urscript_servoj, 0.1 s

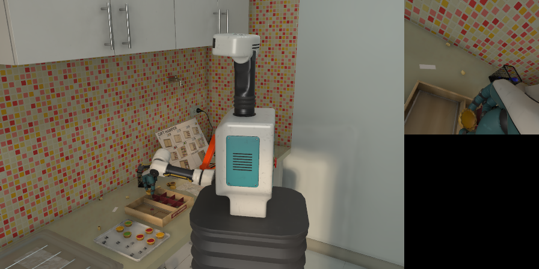R joints 12 27 88 4 -70 40, 489 -462 98, 0 1 -100, 78 -63 0, 19, tips 15 23 124, 15 70 125, 6 43 68, -10 41 60, -21 40 55. Torso joints 438. Base. Camera -94 1020 860, 20 -94 -29, -98 -20 -2
servoj([0.2040, 0.4696, 1.5303, 0.0689, -1.2243, 0.7010])
rq_move(205)
set_thumb([0.015, 0.023, 0.124])
set_index([0.015, 0.070, 0.125])
set_middle([0.006, 0.043, 0.068])
set_ring([-0.010, 0.041, 0.060])
set_little([-0.021, 0.040, 0.055])
set_torso([0.438])
set_base([0.000, 0.000, 0.0000])

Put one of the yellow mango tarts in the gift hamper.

servoj([0.2726, 0.5089, 1.3702, 0.0171, -1.2241, 0.8620])
rq_move(243)
set_thumb([0.015, 0.028, 0.123])
set_index([0.016, 0.065, 0.125])
set_base([0.000, 0.000, -0.0001])
